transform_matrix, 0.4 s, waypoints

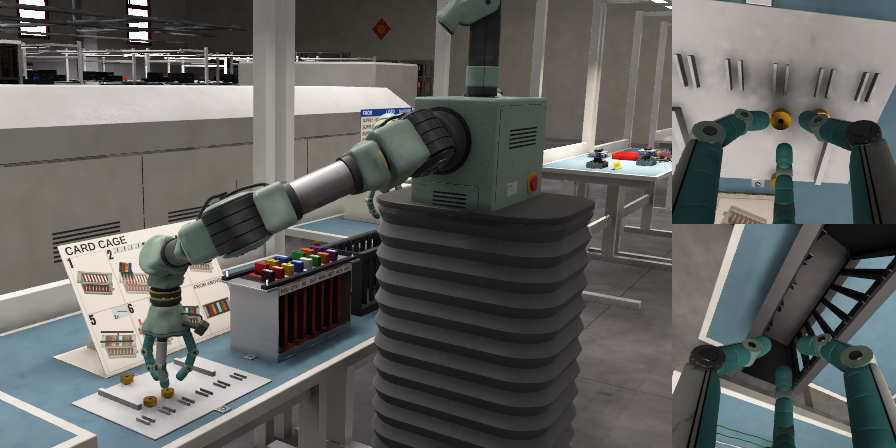R 467 -389 250, 1 1 -100, 100 -1 1, 30, tips 0 -23 147, 20 12 146, -20 11 147. L 456 452 47, -1 1 -100, -57 82 1, 34, tips 0 25 146, 21 -12 146, -22 -12 147. Base. Camera -562 1376 627, 55 -81 -20, -83 -56 2
right matrix: 0.009 1.000 0.006 0.467 1.000 -0.009 0.006 -0.389 0.006 0.006 -1.000 0.250; gripper: 0.030; thumb: 0.000 -0.023 0.147; index: 0.020 0.012 0.146; middle: -0.020 0.011 0.147
left matrix: -0.821 -0.571 -0.010 0.456 -0.571 0.821 0.011 0.452 0.002 0.015 -1.000 0.047; gripper: 0.034; thumb: 0.000 0.025 0.146; index: 0.021 -0.012 0.146; middle: -0.022 -0.012 0.147
base: 0.000 0.000 0.000

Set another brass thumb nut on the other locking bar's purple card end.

right matrix: 0.009 1.000 0.007 0.466 1.000 -0.009 0.007 -0.389 0.007 0.007 -1.000 0.250; index: 0.019 0.012 0.146
left matrix: -0.821 -0.572 -0.001 0.460 -0.572 0.821 -0.004 0.448 0.003 -0.003 -1.000 0.017; thumb: 0.000 0.024 0.147; middle: -0.022 -0.013 0.147
